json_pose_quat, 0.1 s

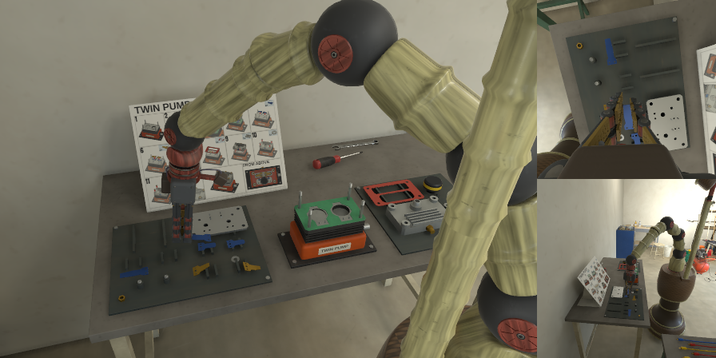R 485 506 891, 1 14 -99, 100 -3 1, 14. Base. Camera -275 417 1582, 80 -12 -59, -15 -99 0
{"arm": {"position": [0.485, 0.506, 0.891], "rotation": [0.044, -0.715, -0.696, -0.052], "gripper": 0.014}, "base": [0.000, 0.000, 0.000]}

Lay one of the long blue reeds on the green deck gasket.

{"arm": {"position": [0.490, 0.456, 0.912], "rotation": [0.042, -0.791, -0.610, -0.034], "gripper": 0.011}}
